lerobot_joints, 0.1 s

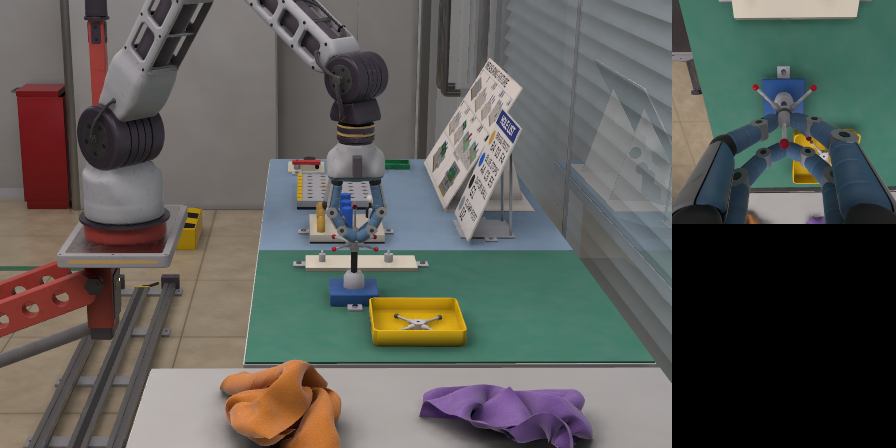R joints 42 30 94 0 56 -43, 720 -388 1002, 0 -1 -100, 100 2 0, 9, tips 18 -12 147, 18 13 146, -18 7 144, -18 -4 143. Torso joints 399. Camera 639 -2116 1534, 3 96 -29, 100 -3 1
{"j1.pos": 41.8, "j2.pos": 29.6, "j3.pos": 94.0, "j4.pos": -0.2, "j5.pos": 56.0, "j6.pos": -42.6, "grip.pos": 7, "thumb_x.pos": 18.2, "thumb_y.pos": -12.0, "thumb_z.pos": 146.6, "index_x.pos": 18.4, "index_y.pos": 13.4, "index_z.pos": 146.4, "middle_x.pos": -18.4, "middle_y.pos": 7.1, "middle_z.pos": 143.8, "ring_x.pos": -18.4, "ring_y.pos": -4.0, "ring_z.pos": 143.3, "t1.pos": 398.6}

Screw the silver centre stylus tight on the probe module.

{"j1.pos": 42.1, "j2.pos": 28.7, "j3.pos": 95.6, "j4.pos": -0.3, "j5.pos": 55.5, "j6.pos": -12.4, "grip.pos": 0, "thumb_x.pos": 18.2, "thumb_y.pos": 2.3, "thumb_z.pos": 140.6, "index_x.pos": 18.4, "index_y.pos": -7.3, "index_z.pos": 137.2, "middle_x.pos": -18.4, "middle_y.pos": -5.2, "middle_z.pos": 137.5, "ring_x.pos": -18.4, "ring_y.pos": 7.6, "ring_z.pos": 137.4, "t1.pos": 398.6}
